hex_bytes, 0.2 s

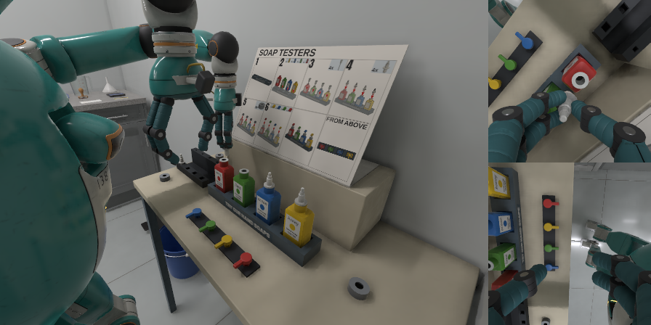R -101 152 366, -1 100 0, -70 -1 -72, 49, tips 0 -33 145, 12 32 147, -12 32 146. L -49 228 598, 0 100 0, 15 0 99, 3, tips 0 9 146, 12 -12 147, -12 -10 147. Base. Camera 427, 0 44 90, 100 0 0

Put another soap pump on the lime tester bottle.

8008008008008008009CE8008008008008008008008008006386A3814800800800FFF800800800800800800800800800800800800
